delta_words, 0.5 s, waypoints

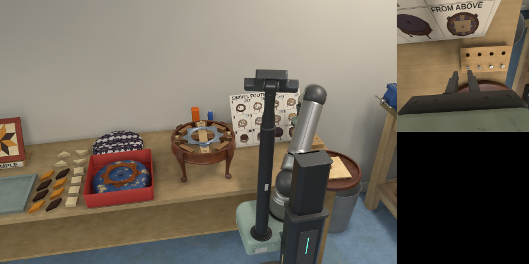R 519 1141 1723, 0 100 -1, 99 0 17, 21. Base. Camera 1224, -2 53 85, 100 5 0

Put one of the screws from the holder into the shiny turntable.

R right 14 down 25 away 3 cw 2 B500500500
